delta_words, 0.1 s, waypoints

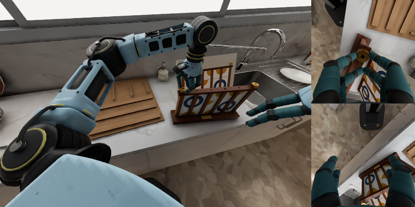R 305 228 118, 0 100 0, -85 0 52, 112, tips 19 -66 131, 19 66 131, -19 66 131, -19 -66 131. L 142 316 377, 0 100 0, -50 0 87, 23, tips 19 19 131, 19 -20 131, -19 -6 126, -19 7 126. Base. Head 32 49. Camera 1481, 0 75 66, 100 0 0

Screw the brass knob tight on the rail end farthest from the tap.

R right 0i500500500m500500500 L right 3 down 1 near 12 cw 40 close 15t500488496i501520492m500504498r500495498 B500500500 E498500
